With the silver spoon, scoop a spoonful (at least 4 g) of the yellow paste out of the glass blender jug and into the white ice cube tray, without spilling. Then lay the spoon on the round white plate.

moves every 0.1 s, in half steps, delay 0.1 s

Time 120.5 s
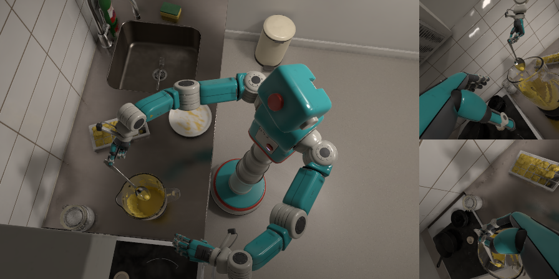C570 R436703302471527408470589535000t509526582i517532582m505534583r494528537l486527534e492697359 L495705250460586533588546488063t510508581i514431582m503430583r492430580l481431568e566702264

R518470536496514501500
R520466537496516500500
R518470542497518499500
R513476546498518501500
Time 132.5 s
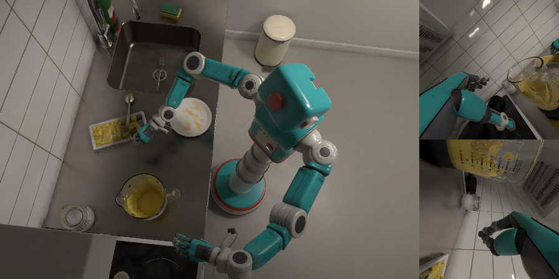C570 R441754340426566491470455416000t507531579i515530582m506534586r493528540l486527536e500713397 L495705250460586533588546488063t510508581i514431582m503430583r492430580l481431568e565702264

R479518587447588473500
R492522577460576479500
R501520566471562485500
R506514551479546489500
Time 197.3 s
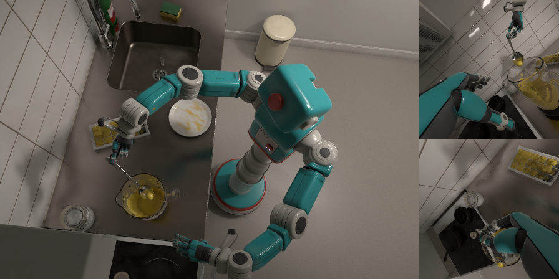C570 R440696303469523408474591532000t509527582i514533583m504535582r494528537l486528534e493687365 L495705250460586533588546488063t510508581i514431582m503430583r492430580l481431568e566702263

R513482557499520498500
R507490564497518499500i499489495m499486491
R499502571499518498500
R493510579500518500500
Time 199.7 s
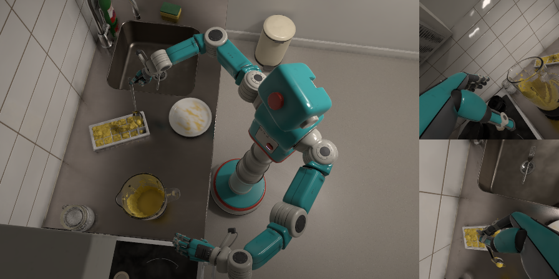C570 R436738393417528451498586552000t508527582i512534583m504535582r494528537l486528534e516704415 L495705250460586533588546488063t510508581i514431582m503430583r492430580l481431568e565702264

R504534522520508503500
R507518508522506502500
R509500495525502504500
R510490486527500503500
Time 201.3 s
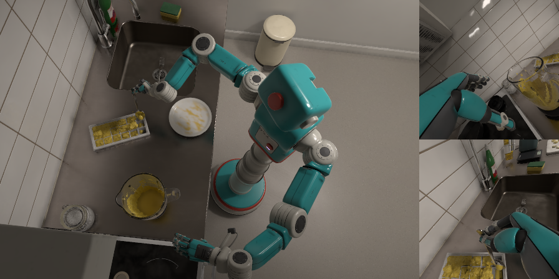C570 R438739383412543480496535593000t508527582i512534583m504535582r494528537l486528534e506703406 L495705250460586533588546488063t510508581i514431582m503430583r492430580l481431568e565702264

Ri500488494
hold
Ri499489495
Rt505527483i499493497
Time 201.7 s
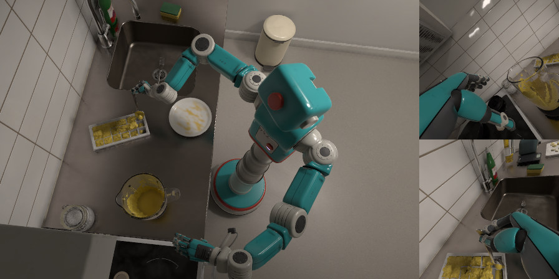C570 R438739382412543480496535594000t508527582i515533583m504535582r494528537l486528534e506703406 L495705250460586533588546488063t510508581i514431582m503430583r492430580l481431568e565702264

R502498499i498495498
R501498497i498496499
R501498497t505526484i498493498m499485491
Ri497490496m499485490
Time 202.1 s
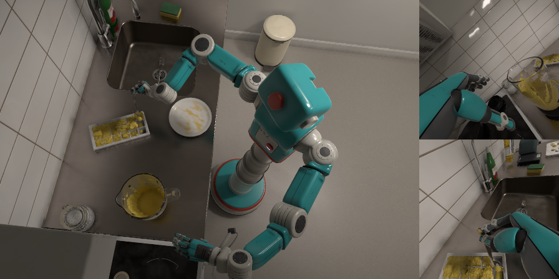C570 R438739382412543480496535594000t509529581i517535584m504536582r494528537l486528534e505703406 L495705250460586533588546488063t510508581i514431582m503430583r492430580l481431568e565702264

hold
hold
hold
hold
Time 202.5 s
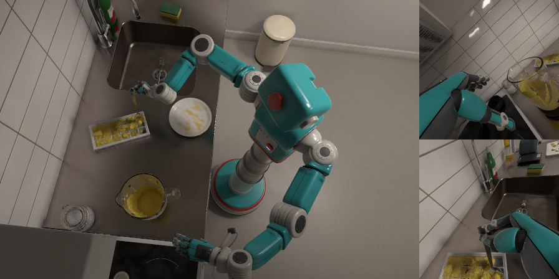C570 R438739382412543480496535594000t509529581i517535583m504535582r494528537l486528534e505703406 L495705250460586533588546488063t510508581i514431582m503430583r492430580l481431568e565702264

hold
hold
hold
hold
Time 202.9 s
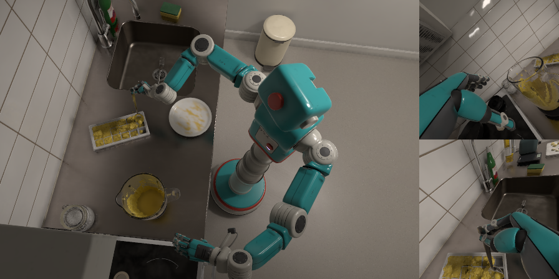C570 R438739382412543480496535594000t509529581i517535583m504535582r494528537l486528534e505703406 L495705250460586533588546488063t510508581i514431582m503430583r492430580l481431568e565702264

hold
Rt505524485
hold
hold
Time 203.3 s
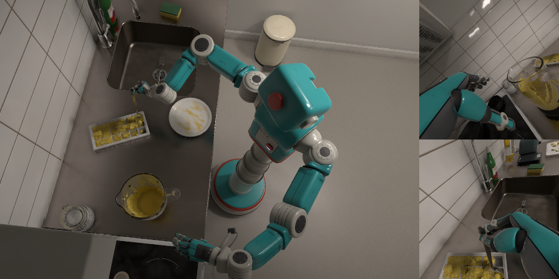C570 R438739382412543480496535594000t509529582i517535583m504535582r494528537l486528534e505703406 L495705250460586533588546488063t510508581i514431582m503430583r492430580l481431568e565702264

R504496500506500500500
R504494500512498498500i496489495
R504490494515498499500
R505486490511500502500
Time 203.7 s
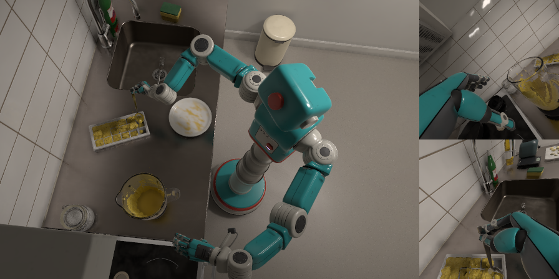C570 R438738382413545482496530595000t509528582i517535583m504535582r494528537l486528534e504703405 L495705250460586533588546488063t510508581i514431582m503430583r492430580l481431568e565702264

R505480490507500502500
R505470496
R504452500
R503446501
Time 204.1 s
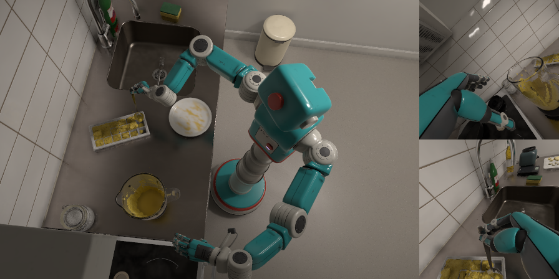C570 R438733381412545484495525597000t509528582i517535583m504535582r494528537l486528534e505702405 L495705250460586533588546488063t510508581i514431582m503430583r492430580l481431568e565702264

R503500501
R504552500
R504512499
R504450499
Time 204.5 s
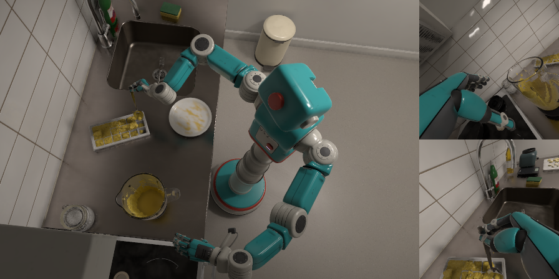C570 R438734381412545484496525597000t509528582i517535583m504535582r494528537l486528534e504702405 L495705250460586533588546488063t510508581i514431582m503430583r492430580l481431568e565702264

R504486500
R504552500e486502484
R504554500e484502485
Re490500491
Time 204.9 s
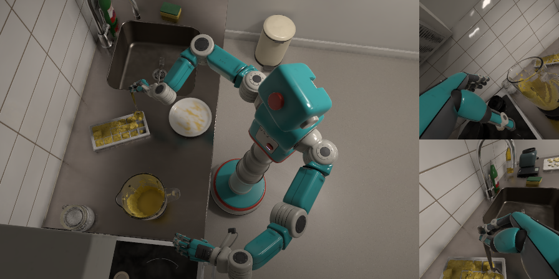C570 R438737381412545484496525597000t509528582i517535583m504535582r494528537l486528534e504702404 L495705250460586533588546488063t510508581i514431582m503430583r492430580l481431568e566701264

R504502500
Rt505524486i496488495
hold
hold
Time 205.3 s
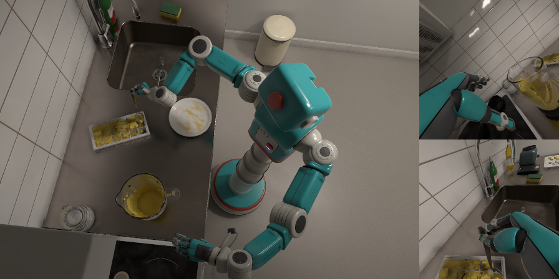C570 R438738381412545484495525597000t510528582i517535583m504535582r494528537l486528534e504702404 L495705250460586533588546488063t510508581i514431582m503430583r492430580l481431568e566702264

hold
hold
hold
hold
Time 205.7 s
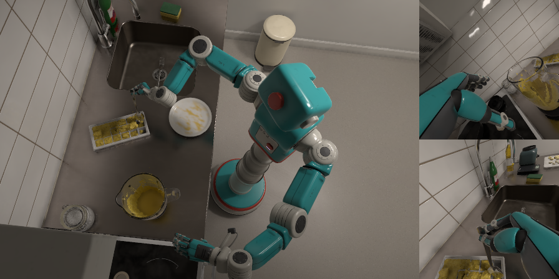C570 R438738381412545484496525597000t510528582i517534583m504535582r494528537l486528534e504702404 L495705250460586533588546488063t510508581i514431582m503430583r492430580l481431568e565701264

hold
hold
hold
hold
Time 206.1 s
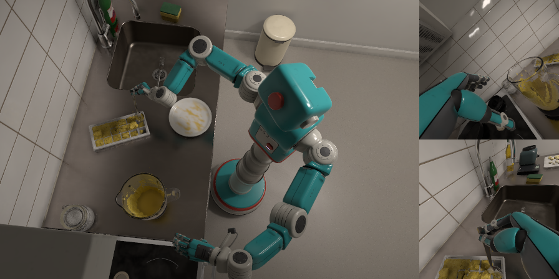C570 R438738381412545484496525597000t510528582i517534583m504535582r494528537l486528534e504702404 L495705250460586533588546488063t510508581i514431582m503430583r492430580l481431568e566701264

hold
hold
hold
hold
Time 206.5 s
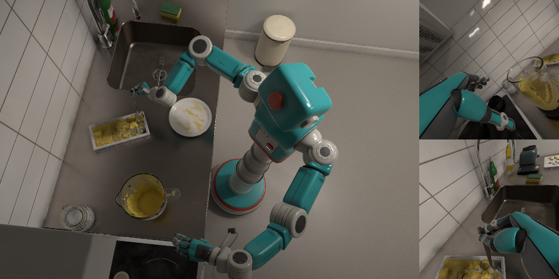C570 R438738381412545484496525597000t510528582i517534583m504535582r494528537l486528534e504702404 L495705250460586533588546488063t510508581i514431582m503430583r492430580l481431568e565701264

Ri495488494m499486491
R504494500498500501500
R510480505489500500500
R521468511480502499500
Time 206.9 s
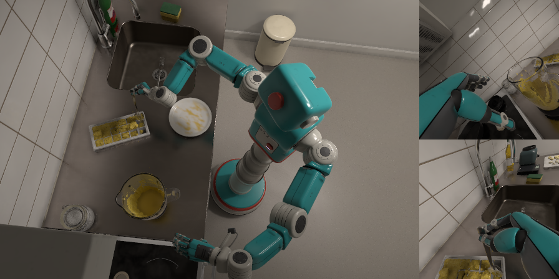C570 R438737381412545484496527596000t510528582i517534583m504535582r494528537l486528534e505702405 L495705250460586533588546488063t510508581i514431582m503430583r492430580l481431568e566701264

R536468521472502500500
R548478527468500499500
R557498532464498496500e562520545
R562516535462498495500e572528544
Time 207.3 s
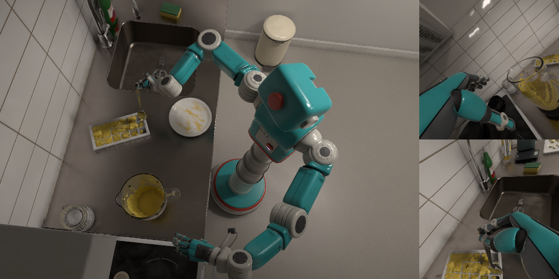C570 R446732385413542475497546589000t509528582i517534583m504535582r494528537l486528534e516704415 L495705250460586533588546488063t510508581i514431582m503430583r492430580l481431568e566702264

R566524533462500495500
R566524533464500496500
R563526532464500496500t507525485m498485490
R561530531464500494500
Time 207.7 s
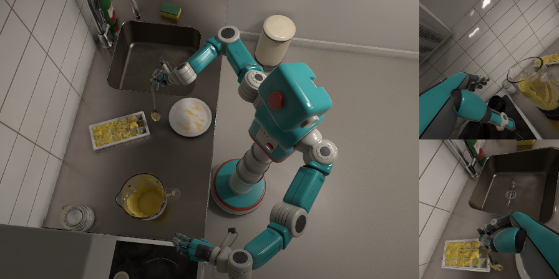C570 R459737393414536464498569573000t509528582i517533583m504535582r494528537l486528534e534709422 L495705250460586533588546488063t510508581i514431582m503430583r492430580l481431568e565701264

R556542530463500492500
R551556528465502492500
R548566527464502490500e543494501
R546570526465502487500e521468505
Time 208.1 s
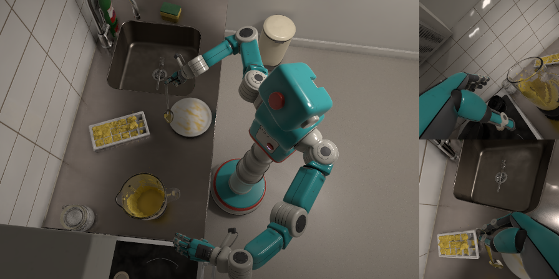C570 R470747398415530456503586552000t510528582i517533583m505535582r494528537l486528534e548710423 L495705250460586533588546488063t510508581i514431582m503430583r492430580l481431568e565701264

R543568524467502487500e496456506
R540564521468502488500e476458505
R530552519475502490500e462464501
R518540515481502490500
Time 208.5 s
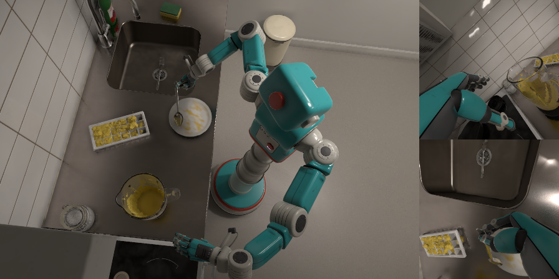C570 R479762403417526450511595530000t510528582i517533583m505535582r494528537l486528534e545701424 L495705251460586533588546488063t510508581i514431582m503430583r492430580l481431568e565701264

R507534512486500490500
R502534512490498489500
R501534508490498489500
R503534508487498488500
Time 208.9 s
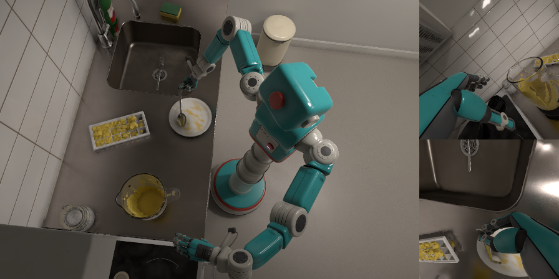C570 R480769406419527448518596521000t510528582i517533583m505535582r494528537l486528534e530695421 L495706251460586533588546488063t510508581i514431582m503430583r492430580l481431568e565701264

R505534509487498488500
R505534507490498489500
R504530505493500492500
R503524503496500495500
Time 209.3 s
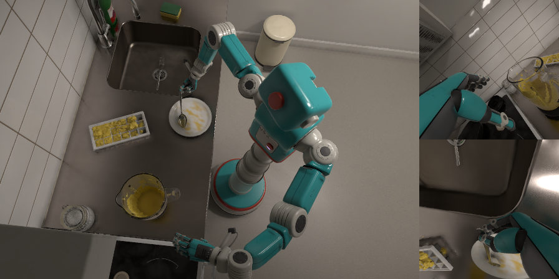C570 R480778407423529444527596512000t510528582i517533583m505535582r494528537l486528534e517700416 L495705250460586533588546488063t510508581i514431582m503430583r492430580l481431568e565701264

R503520501
R502518499
R502510499
hold
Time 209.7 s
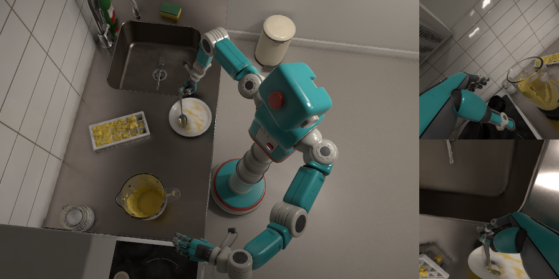C570 R480782408423530443528595511000t511528582i517534583m505535582r494528537l486528534e514704414 L495705250460586533588546488063t510508581i514431582m503430583r492430580l481431568e565701264

R504500499
hold
hold
Rt504520490i496490496m499489494
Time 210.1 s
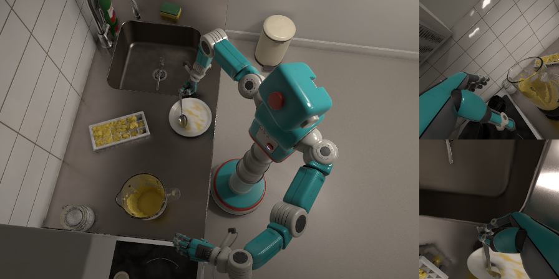C570 R480782407423530443528595511000t511528582i517534583m505535582r494528537l486528534e514704414 L495705250460586533588546488063t510508581i514431582m503430583r492430580l481431568e565701264

Rt501507498i499497499m499496498
Rt500499500i501501500m500501500
Rt501497500i501503500m501503500
Rt501497500i500504500m501504500
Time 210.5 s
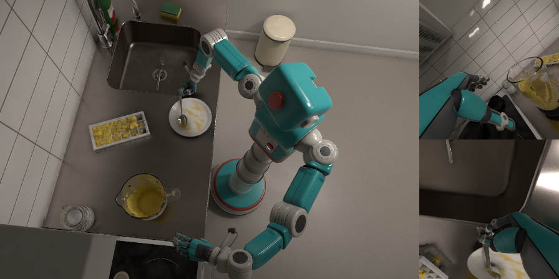C570 R480782407423530443528595511000t510526582i517536583m504536583r494528537l486528534e514704414 L495705250460586533588546488063t510508581i514431582m503430583r492430580l481431568e565701264

hold
Rt500498500
Rm500499500
Rt500497500i500504500m500502500r500500501l500500501
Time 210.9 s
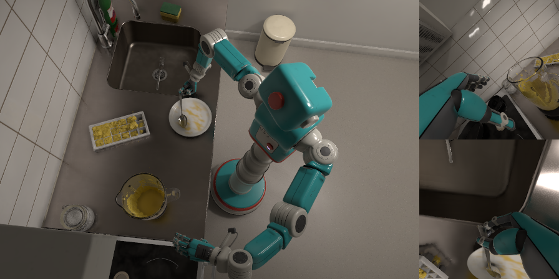C570 R480782407423530443528595511007t511523582i517539583m505539583r494528537l486528534e514704414 L495705250460586533588546488063t510508581i514431582m503430583r492430580l481431568e565701264

Rm500503500r500499503l500500502
Rt499497500i499502499r500499502l500499502
Rr500498503l501498504
Rm499503501r500499504
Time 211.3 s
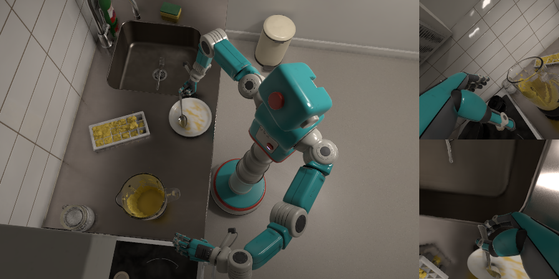C570 R480782407423530443529595511012t510520582i516542583m505540582r494527540l486527536e514704414 L495705250460586533588546488063t510508581i514431582m503430583r492430580l481431568e565701264

hold
Rt500498499i500502500m499506500l500500501
Rt500498500
Rm500507500
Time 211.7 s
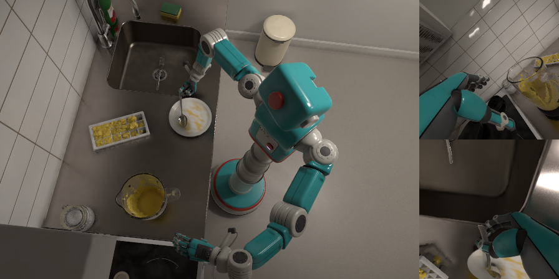C570 R480782408423530443529595511013t510519582i516542582m504541582r494526543l486526539e514704414 L495705251460586533588546488063t510508581i514431582m503430583r492430580l481431568e565701264

Rm500508501
R504500500m500509501
R512500510
R522500520i500501500m500510501
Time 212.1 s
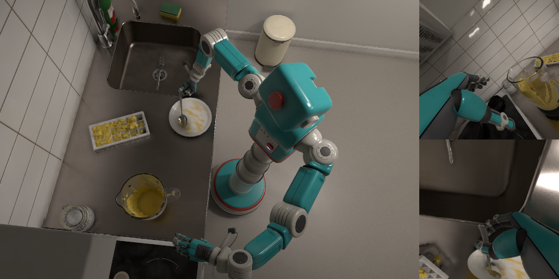C570 R480782408423530443529595511015t510517582i516544582m504541582r494526543l486526539e514703414 L495705250460586533588546488063t510508581i514431582m503430583r492430580l481431568e565701264

R526492524m499508501
R526482524t500498500i500503500m499508501e503488503 Le498498501
R525464523e511472507
R523448521t500496500i500504500m500502500e521452511
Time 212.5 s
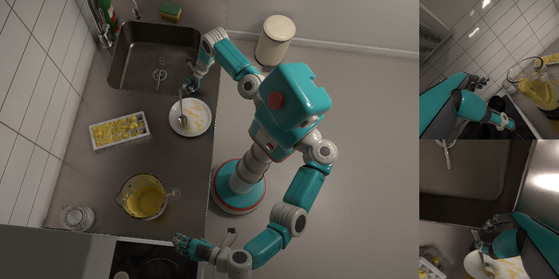C570 R484781412423530443529595511022t510517582i516545582m504551583r494526543l486526539e515702414 L495706251460586533588546488063t510508581i514431582m503430583r492430580l481431568e565701264

R517430517m501497500
R513416512t500495500i500504500m501498500
R512408510
R512412508t500496500i500503500m500502500
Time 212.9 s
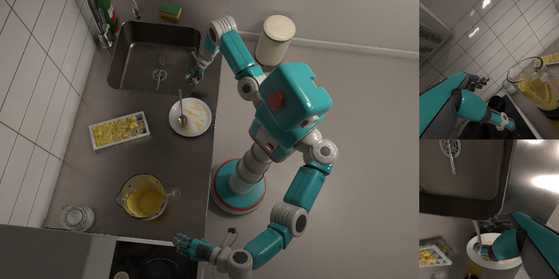C570 R488767416423530444529595511028t510513582i516550583m504551583r494526543l486526539e521689417 L495705251460586533588546488063t510508581i514431582m503430583r492430580l481431568e565701264

R509428507
R508448505
R506470504
hold
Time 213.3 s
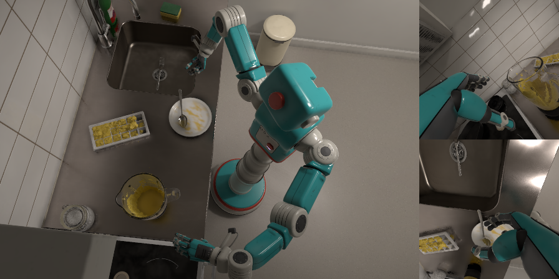C570 R490750418423530444529595511034t510509582i516552583m504553583r494526543l486526539e525675413 L495705250460586533588546488063t510508581i514431582m503430583r492430580l481431568e565701264

hold
hold
hold
hold
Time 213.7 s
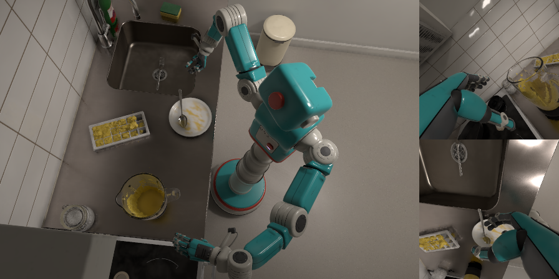C570 R489750418423530443529595511034t510509582i516552583m504553583r494526543l486526539e525675413 L495705251460586533588546488063t510508581i514431582m503430583r492430580l481431568e565701264

hold
hold
hold
hold
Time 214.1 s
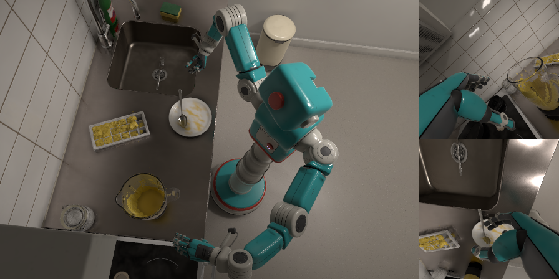C570 R489750418423530443529595511034t510509582i516552583m504553583r494526543l486526539e525675413 L495705250460586533588546488063t510508581i514431582m503430583r492430580l481431568e565701264

hold
hold
hold
hold
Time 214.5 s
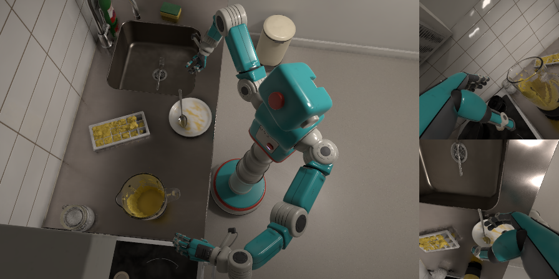C570 R489750418423530443529595511034t510509582i516552583m504553583r494526543l486526539e525675413 L495705250460586533588546488063t510508581i514431582m503430583r492430580l481431568e565701264

hold
hold
hold
hold
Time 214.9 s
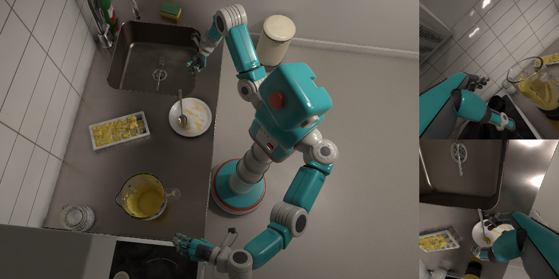C570 R489750418423530443529595511034t510509582i516552583m504553583r494526543l486526539e525675413 L495705250460586533588546488063t510508581i514431582m503430583r492430580l481431568e565701264

done
